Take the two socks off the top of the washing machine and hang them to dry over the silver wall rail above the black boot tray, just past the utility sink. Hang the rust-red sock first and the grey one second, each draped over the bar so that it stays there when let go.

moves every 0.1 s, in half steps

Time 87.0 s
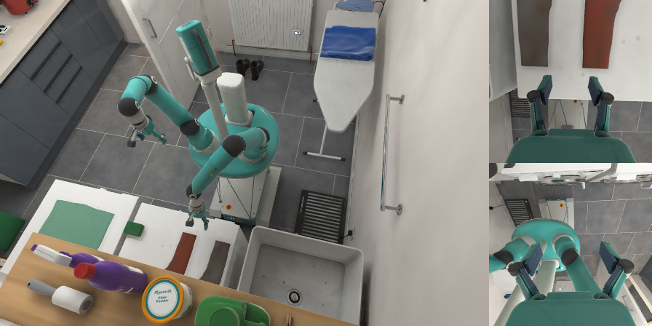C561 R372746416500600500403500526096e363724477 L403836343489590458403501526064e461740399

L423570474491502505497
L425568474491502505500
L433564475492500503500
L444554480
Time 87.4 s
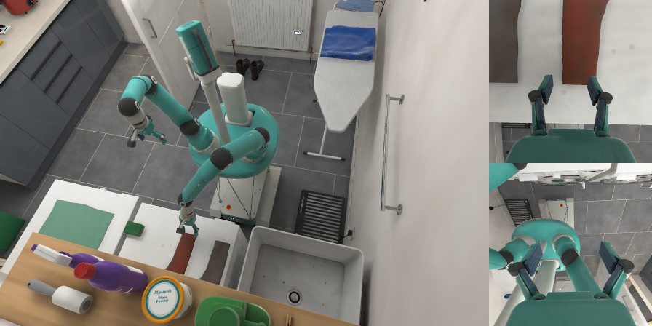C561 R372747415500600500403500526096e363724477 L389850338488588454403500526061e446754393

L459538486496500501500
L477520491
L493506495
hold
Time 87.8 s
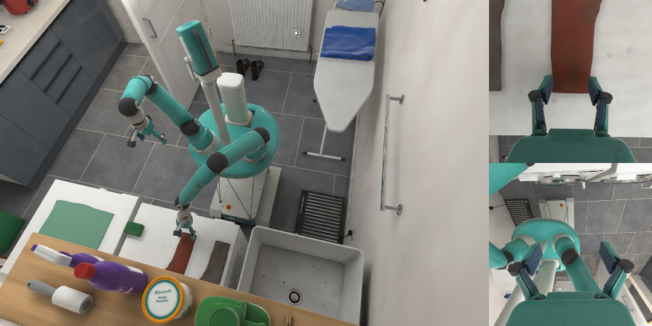C561 R372747416500600500403500526096e363724477 L383856336487587452403500526061e441761391

hold
hold
hold
R502496502
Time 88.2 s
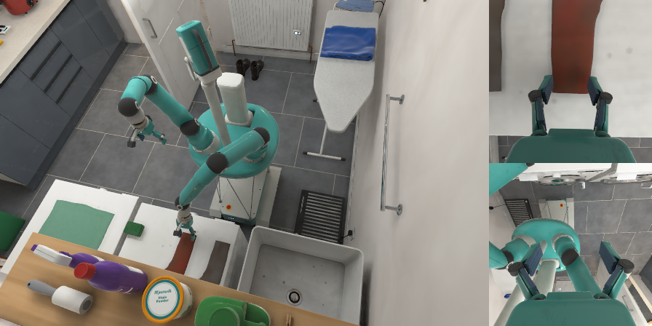C561 R372746416500600500403500526096e363724477 L383856336487587452403500526061e441761391

L500494502
R500496502
R500496502
hold
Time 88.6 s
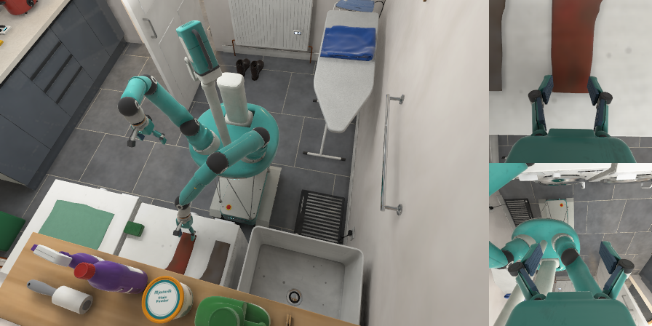C561 R372746416500600500403500526096e363724477 L383855336487587452403500526061e441760391

hold
L500500500
L500502498
L500506498498500500500
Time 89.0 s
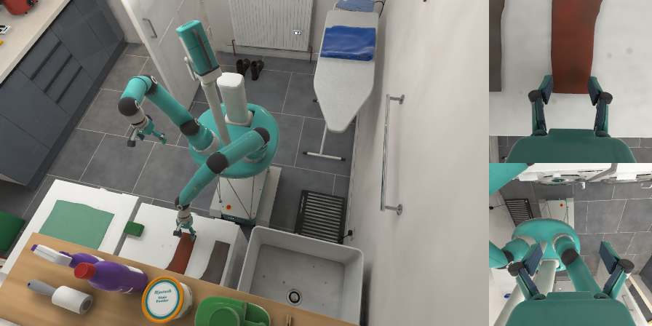C561 R372746416500600500403500526096e363724477 L383856336487587452403500526061e441761391

L500508498
L500510498
L501508496
L500508498
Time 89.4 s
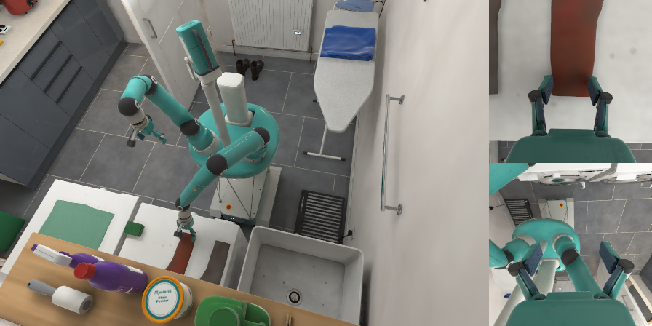C561 R372746416500600500403500526096e363724477 L383858335487587452403500526061e440762390

L498508498
L498508498
L500508500
L502508500
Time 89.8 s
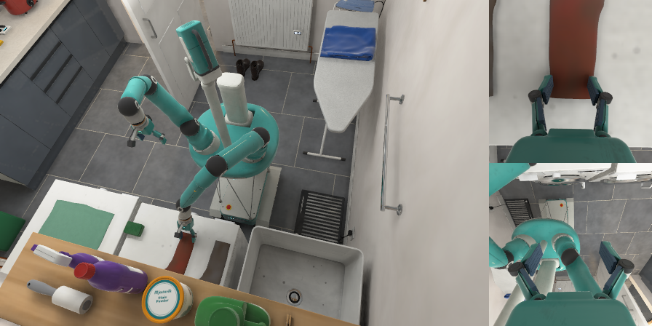C561 R372746416500600500403500526096e363724477 L383861335487587452403500526061e439764390

L502508500
L500508500
L500510502
L500514502500500500500
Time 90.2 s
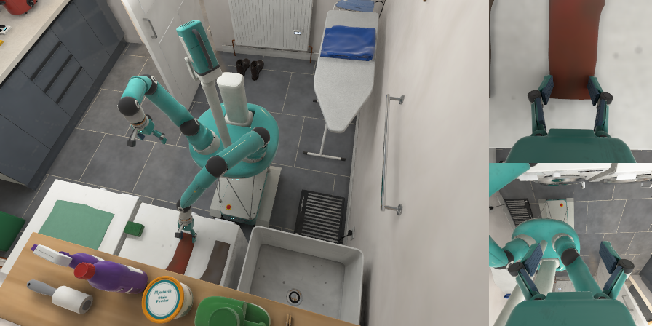C561 R372746416500600500403500526096e363724477 L383862335487586451403500526062e439765389

L500498500
hold
hold
hold
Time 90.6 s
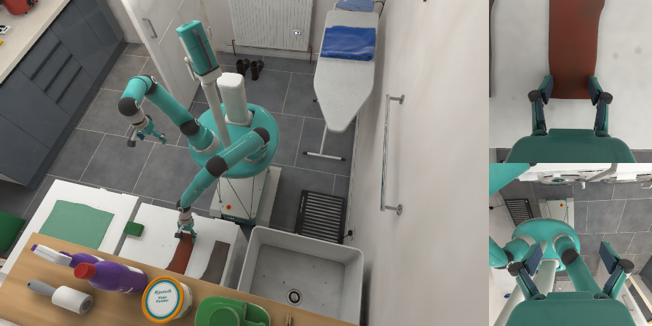C561 R372746416500600500403500526096e363724477 L383861335487586451403500526062e439765389

hold
hold
L502500502500500500490
L502500502500500500490
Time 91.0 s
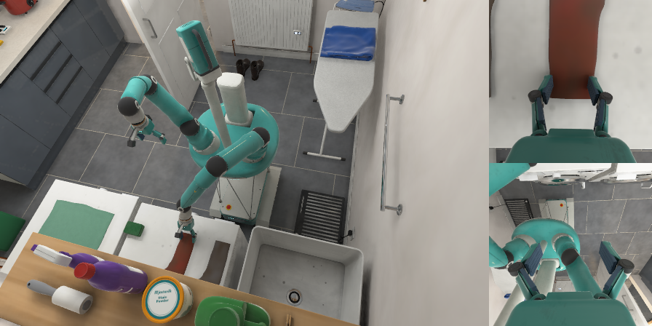C561 R372746416500600500403500526096e363724477 L383861335487586451403500526062e439765389

L500500502500500500490
hold
L500500502500500500490
L502502500500500500490
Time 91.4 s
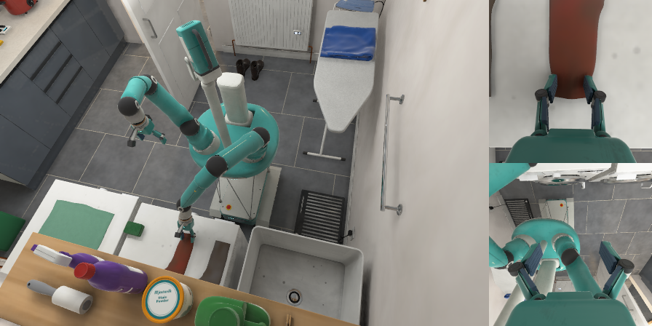C561 R372746416500600500403500526096e363724477 L383861335486586451403500526044e439765389

L502502500500500498490
L502504500500500498490
L500504502502500500490
L502504502502500500490
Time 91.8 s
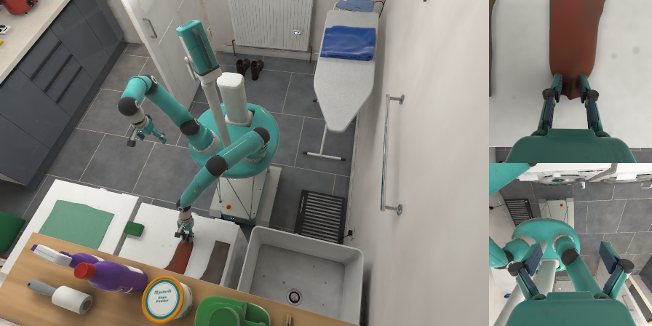C561 R372746416500600500403500526096e363724477 L383861335486586451403500526030e439764389

L502504500500500498490
L502504500500500498490
L500504500500500500490
L500504500500500500491
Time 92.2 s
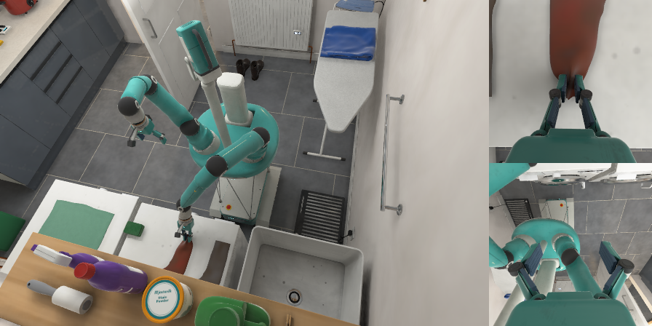C561 R372746416500600500403500526096e363724477 L383861335487586451403500526012e439764389

L502504500500500500493
L500504502502500500495
L500504502502500500495
hold
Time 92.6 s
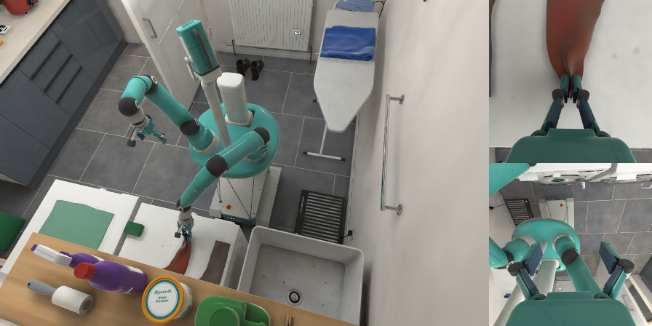C561 R372746416500600500403500526096e363724477 L383861335486586451403499526006e439764389

hold
hold
hold
hold
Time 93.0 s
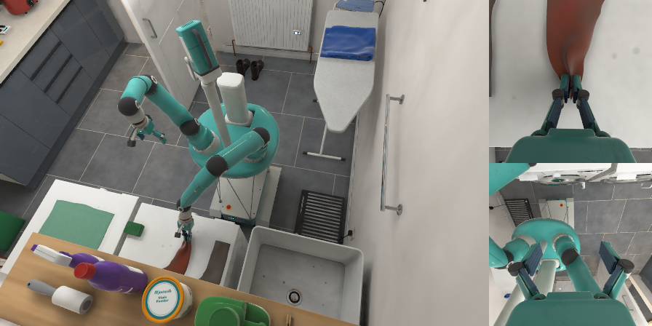C561 R372746416500600500403500526096e363724477 L383861335486586451403499526006e439764389

hold
hold
L502502500
L502490500
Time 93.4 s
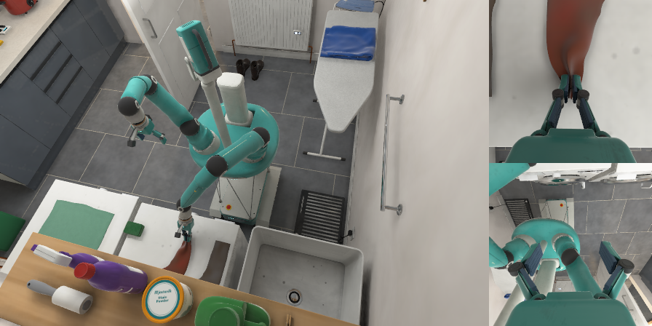C561 R372746416500600500403500526096e363724477 L383861335486586451403500526006e439764389

L502470500498500500500
L500432502494500501500
L500402502494500501500
L506390503494498501500
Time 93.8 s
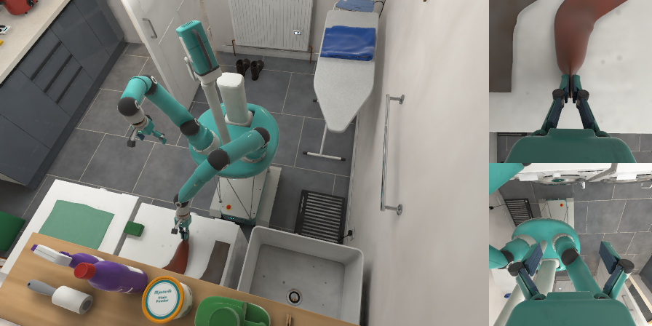C561 R372746416500600500403500526096e363724477 L383845335486584448403500526005e443757393

L510392501494498501500
L512400502494496501500
L510412501494496501500
L506448501
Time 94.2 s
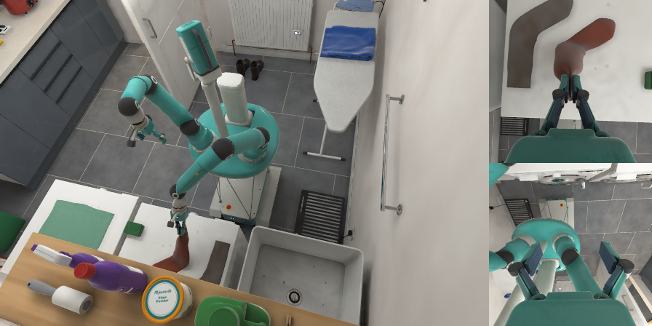C561 R372746416500600500403500526096e363724477 L385825335486582444403500524005e449746399

hold
hold
L498498500
hold
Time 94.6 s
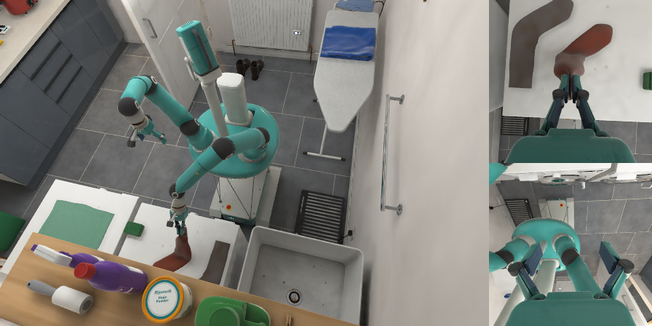C561 R372746416500600500403500526096e363724477 L385825335486582444403500523005e449745400

hold
hold
hold
hold
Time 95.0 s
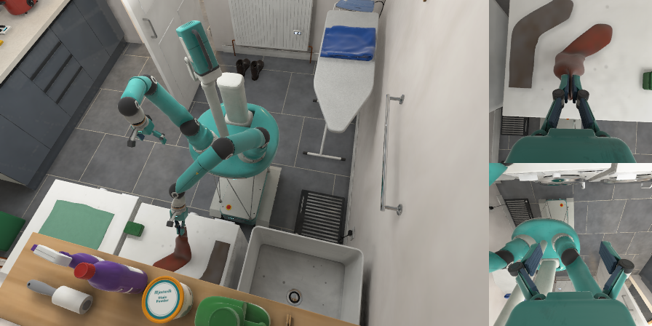C561 R372746416500600500403500526096e363724477 L385825335486582444403500524005e449745400

L502494502
L507476509498498500500
L512452518
L519426527498496502500
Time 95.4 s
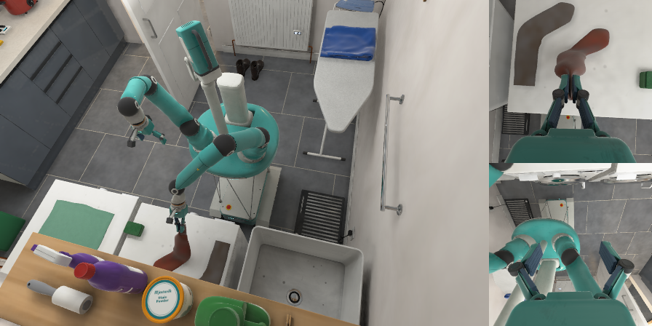C561 R372746416500600500403500526096e363724477 L387818338487581443403500522005e451742402

L526410532498494502500
L530402534498494500500
L531402536498494500500
L540404536496494499500
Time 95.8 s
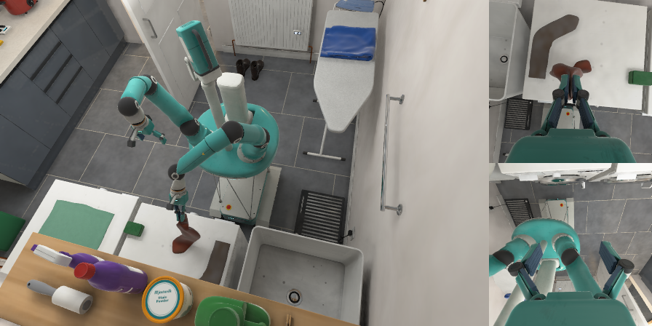C561 R372746416500600500403500526096e363724477 L393797345488579440402499519005e461732411

L550408533496492499500
L562416531496490499500
L571422530494490501500
L581432527494490501500
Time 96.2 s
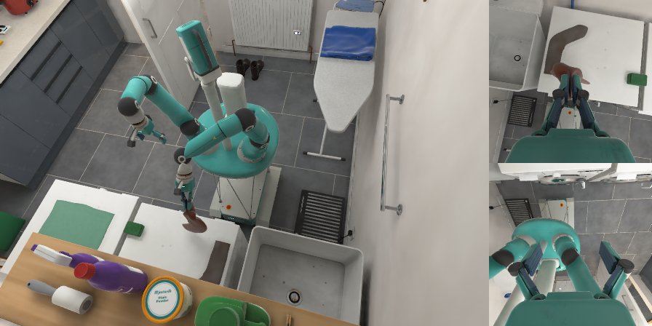C561 R372746416500600500403500526096e363724477 L407779352491577436401499512005e474725420

L592442524494490499500
L598452521494490499500
L603460518494488499500
L605464516494488499500
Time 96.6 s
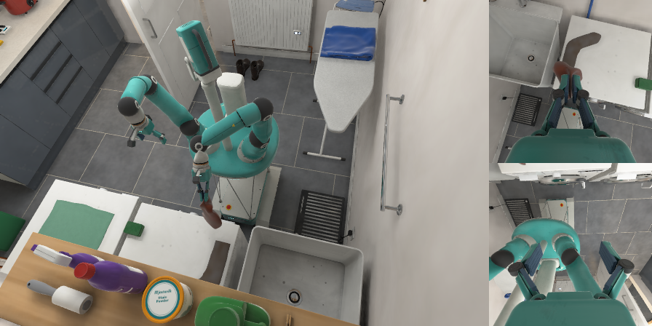C561 R372746416500600500403500526096e363724477 L429770357496573432400499505005e492722429

L605466516494488499500
L605466514494488499500
L605464512494488499500
L603462512494486499500
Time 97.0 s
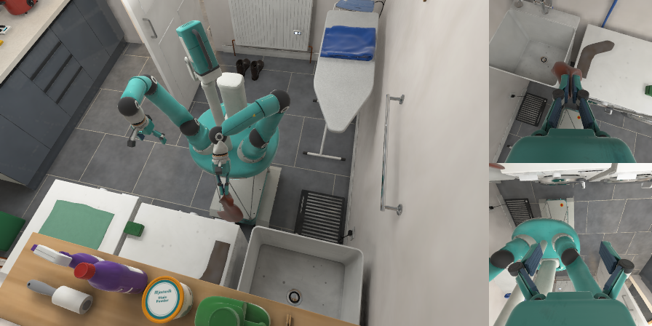C561 R372746416500600500403500526096e363724477 L452762360501570429400499497005e510724439

L604462510494486499500
L604460508492486499500
L602458506492484497500
L601456501492484497500
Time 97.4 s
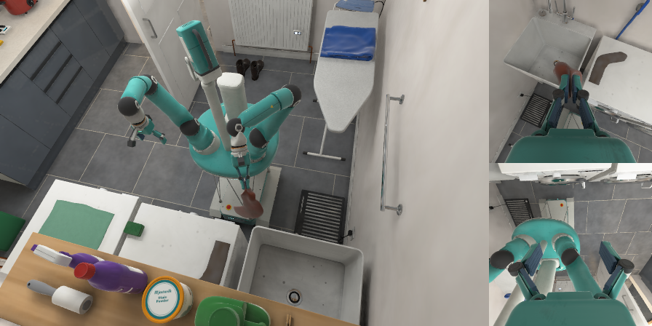C561 R372746416500600500403500526096e363724477 L474754361510566426401500487005e522728449

L601454499492484499500
L601452499492482499500
L599450497490482497500
L600450495490482497500
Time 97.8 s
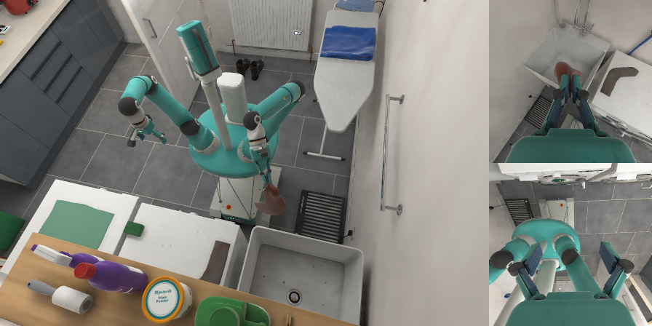C561 R372746416500600500403500526096e363724477 L497744361519561423403499475005e527732458

L598448493490480497500
L598446491490480497500
L596446489491480495500
L596446489491478495500
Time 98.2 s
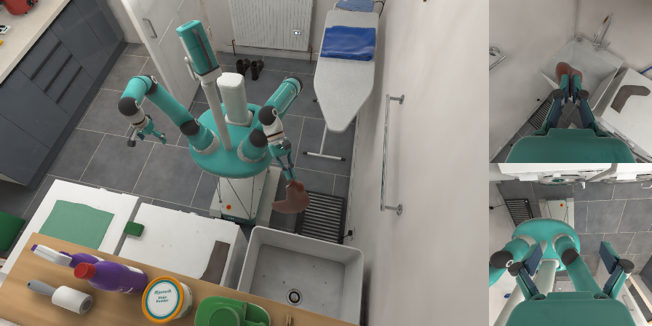C561 R372746416500600500403500526096e363724477 L518733359532556423408500461005e525731464

L596446491491478495500
L596446493489478494500
L597446497489478494500
L598446503491478495500
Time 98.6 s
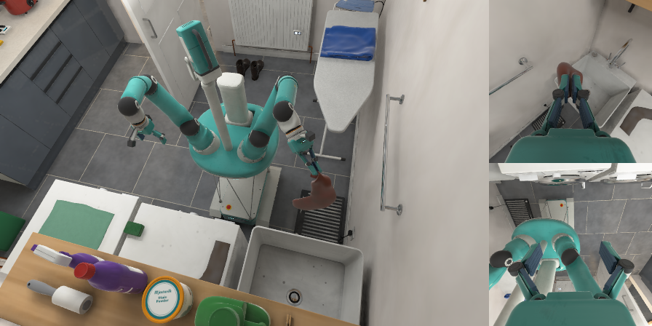C561 R372746416500600500403500526096e363724477 L540721359546549426415499447005e519729465

L600448507491478493500
L599452513491476493500
L600454521491476493500
L599456529491476493500
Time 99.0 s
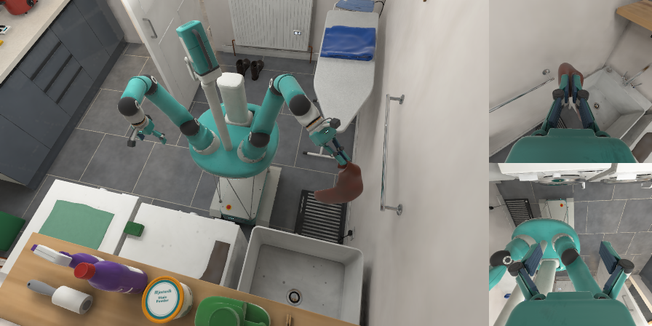C561 R372746416500600500403500526096e363724477 L562711363560542432425499434005e513725462

L596460537491474491500
L595464545493474491500
L594466553493474493500
L589470560493476493500
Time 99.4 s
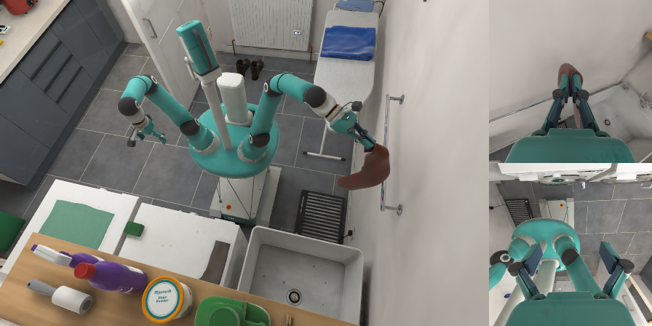C561 R372746416500600500403500526096e363724477 L582704374574535442438499421005e507723459

L586474568495476491500
L583478574495476491500
L578482577495476493500
L578484579495474491500
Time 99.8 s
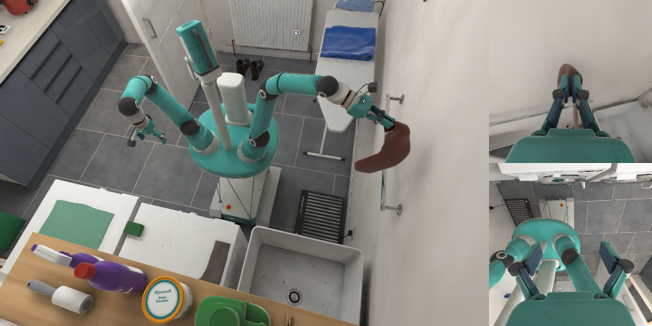C561 R372746416500600500403500526096e363724477 L599700390584529454452499412005e501721453

L578484579495474491500
L578484579497476492500
L579486573497478492500
L578490563495482491500
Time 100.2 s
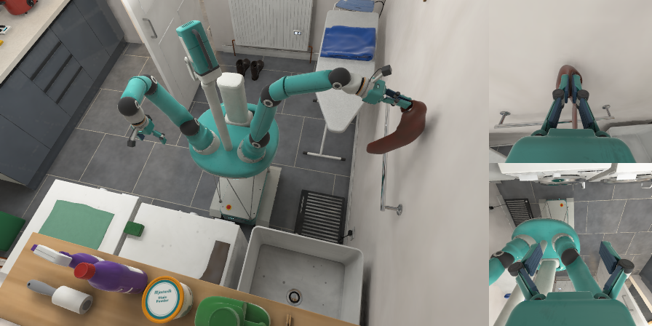C561 R372746416500600500403500526096e363724477 L615697406592522468467500406005e503721445

L574496550495484489500
L568510533497490490500
L561524514497496492500
L542552506500498500500
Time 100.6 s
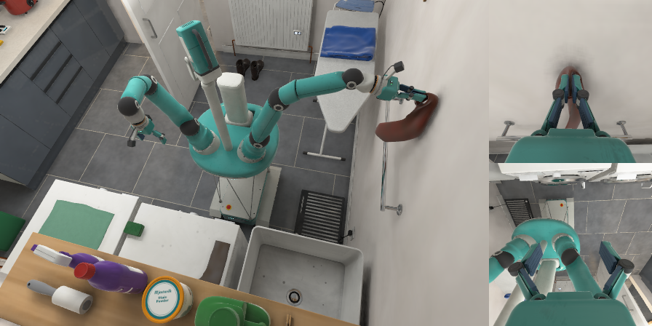C561 R372746416500600500403500526096e363724477 L628699412595516472472500404005e511724441

L522578501503498510500
L506588501504498515500
L498594502506500519500
L498596500505500521500
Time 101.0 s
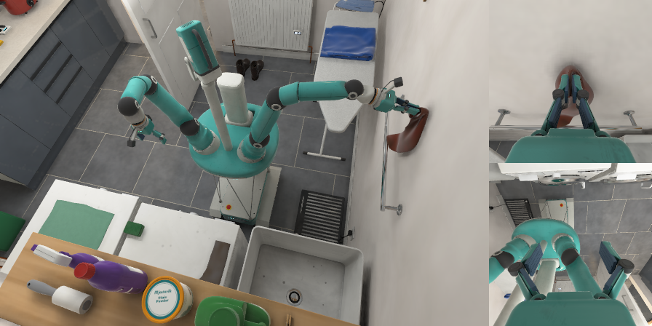C561 R372746416500600500403500526096e363724477 L630721412592528474473500404005e509723442

L498596500505500521500
L498596502505500521500
L496594501507500521500
L487594504507500523500
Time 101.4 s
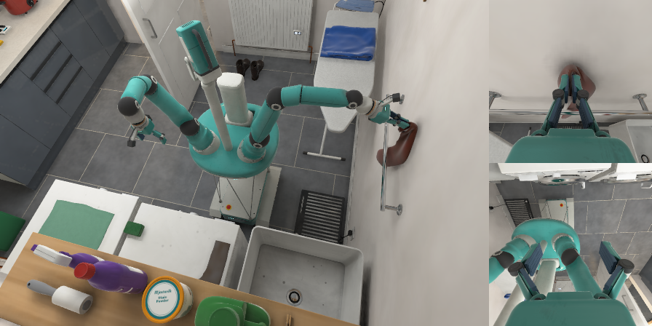C561 R372746416500600500403500526096e363724477 L629742412587543475473500404005e509723442

L477592507507500525500
L454576514506500527500
L431558519508500527500
L414542525508500527500
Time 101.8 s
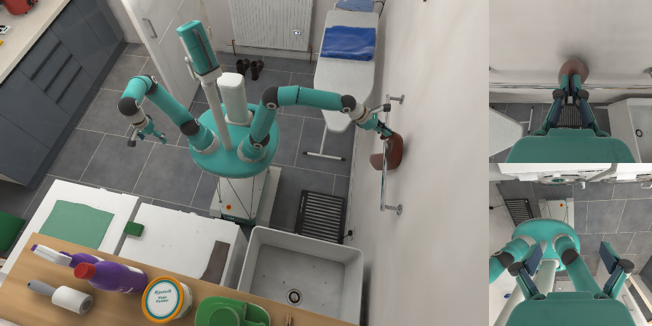C561 R372746416500600500403500526096e363724477 L620757415578558477473500404005e504722443

L410536524508500527500
L425552520508500527500
L446576515507500525500
L473592506505500521500
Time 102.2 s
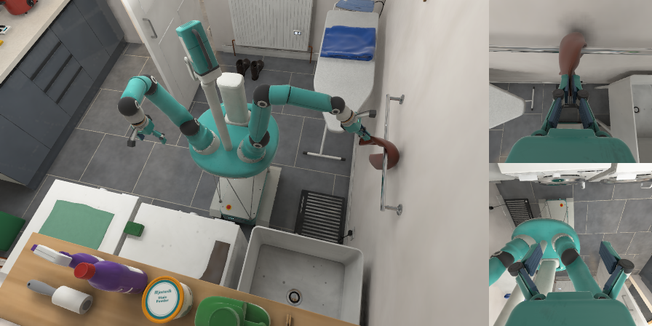C561 R372746416500600500403500526096e363724477 L603772419564574481473500404005e495720444

L494596501506500519500
L508592497506500517500
L519586494504500515500
L525578493502500512500
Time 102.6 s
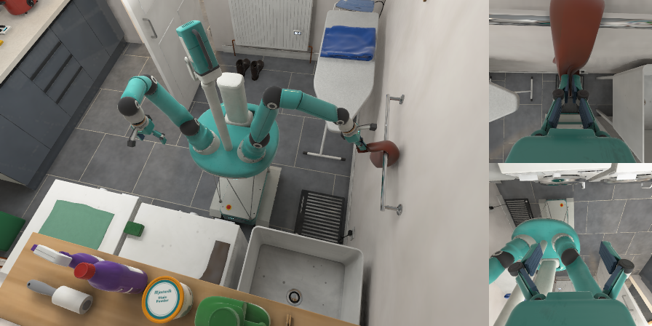C561 R372746416500600500403500526096e363724477 L605793418554582484472500404005e505722443

L531570492503498510500
L529554494503500508500
L523536493501500506500
L512516498
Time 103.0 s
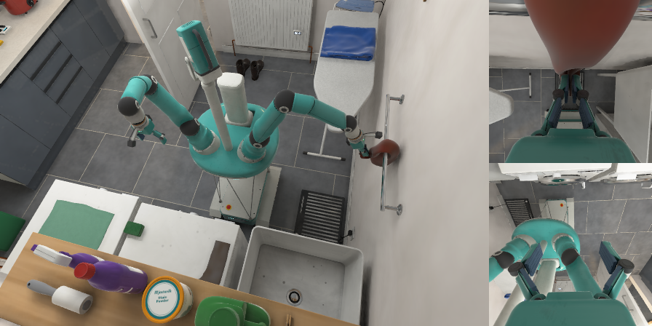C561 R372746416500600500403500526096e363724477 L611804417549586485473499404005e516726440

hold
hold
hold
hold
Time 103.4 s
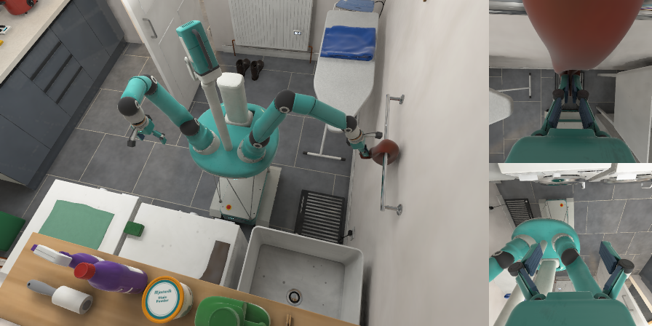C561 R372746416500600500403500526096e363724477 L611804417550586485473499404005e517726440

hold
hold
L500498500500500500540
L500498500502500500540
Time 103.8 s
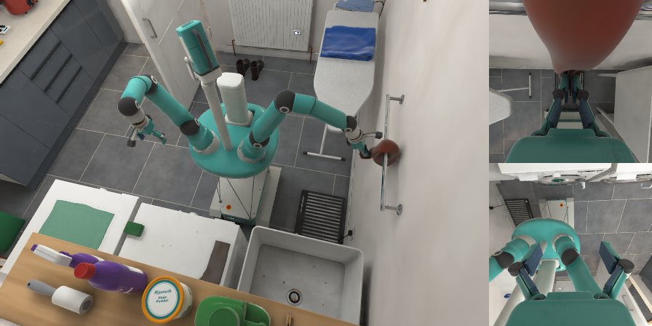C561 R372746416500600500403500526096e363724477 L611804417550586485473499404005e517726440

L500498500502500500540
L500498500500500500540
L500498500500500500540
L500498500500500500538
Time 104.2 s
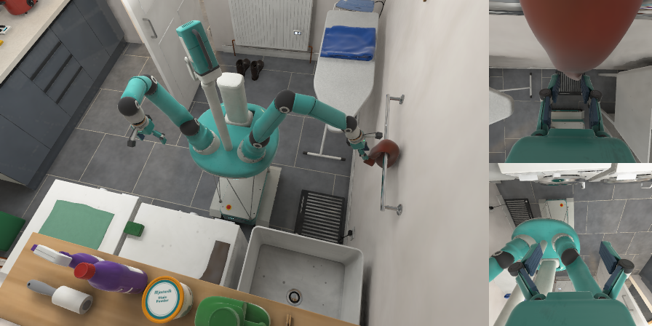C561 R372746416500600500403500526096e363724477 L611804417550586486473500404045e517726440

hold
hold
hold
hold
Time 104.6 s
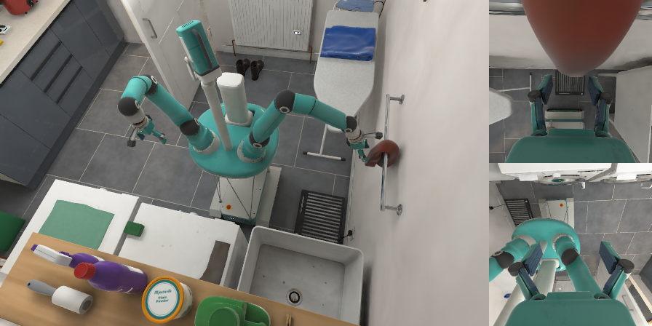C561 R372746416500600500403500526096e363724477 L611804417550586486473500404063e517726440

hold
hold
hold
hold
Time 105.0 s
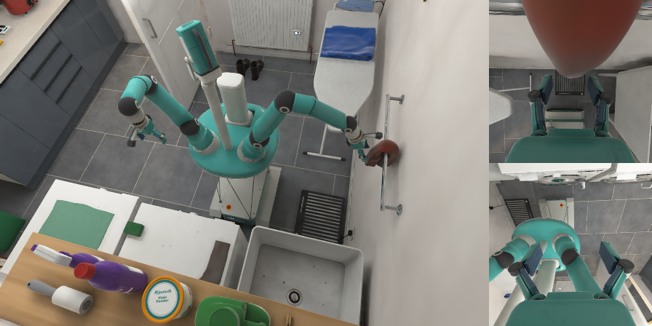C561 R372746416500600500403500526096e363724477 L611804417550586486473500404063e517726440

L479488493501504504500
L454480484503510508500
L434476467505518509500
L422478449505522511500
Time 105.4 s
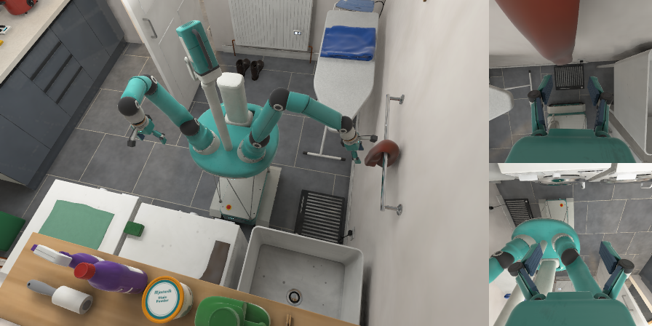C561 R372746416500600500403500526096e363724477 L600800411544589484463501407063e512724441

L424484431503524508500
L430494418501526506500
L435500411501526504500
L438502409501524504500
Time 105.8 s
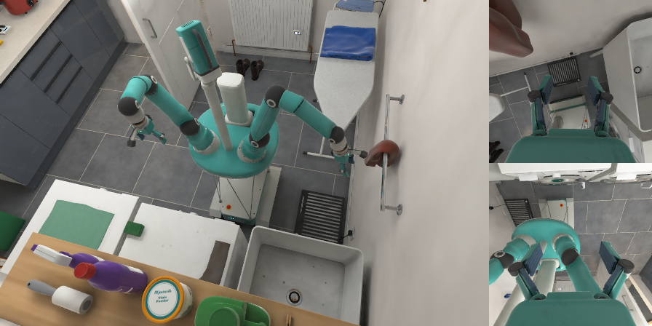C561 R372746416500600500403500526096e363724477 L585799393537590478447501415063e507723444

L438502409500524502500
L435502411500526502500
L431506414500526502500
L426510419500526502500
